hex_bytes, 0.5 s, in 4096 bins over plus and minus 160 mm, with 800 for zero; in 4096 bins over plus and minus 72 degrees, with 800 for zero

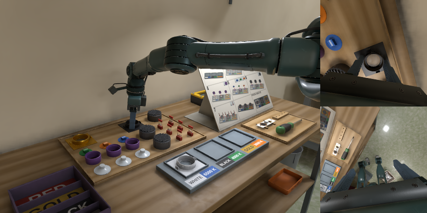R 714 136 836, 0 100 0, 100 0 -8, 110. L -104 423 897, -11 99 0, -7 0 100, 56. Base. Camera 447, 1 37 93, 100 -1 0

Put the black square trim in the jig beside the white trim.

80080080080080080000071971E51B800800800884800800800
